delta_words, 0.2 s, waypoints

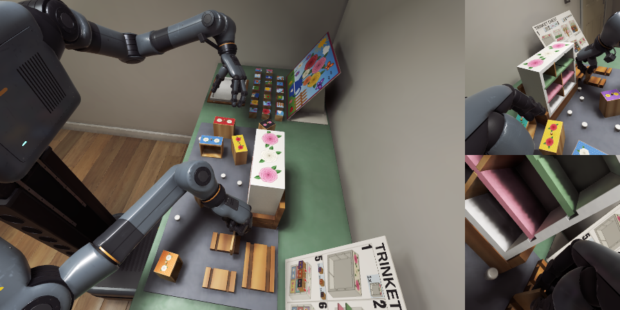R 20 631 250, -3 97 -26, 99 0 -14, 0, tips 17 38 123, 24 55 124, 6 54 125, -13 42 56. L -16 479 663, -29 91 -30, -72 0 69, 96, tips 17 11 122, 28 -100 125, 6 -106 125, -13 -40 67. Base. Camera 719, 1 77 64, 100 -2 0

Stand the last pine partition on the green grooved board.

R left 16 up 4 near 4 tipaway 2 ccw 5 tipleft 1t504527488i499486494m500486492r500500501 L right 0t500500500i501496498m500500500r500500500 B500500500
